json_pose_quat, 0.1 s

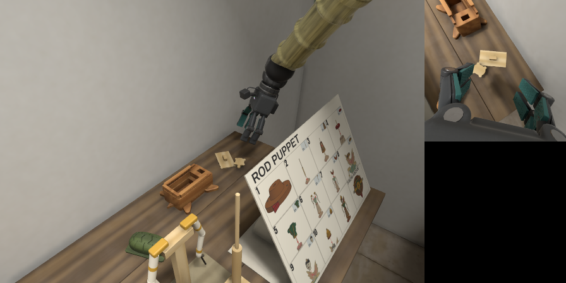R 805 -349 97, 30 29 -91, 59 -81 -7, 90. Camera 454 333 587, 48 -67 -57, -83 -56 -4
{"arm": {"position": [0.805, -0.349, 0.097], "rotation": [0.097, -0.931, -0.296, -0.190], "gripper": 0.090}}

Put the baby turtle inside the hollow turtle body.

{"arm": {"position": [0.804, -0.339, 0.095], "rotation": [0.151, -0.896, -0.376, -0.181]}}
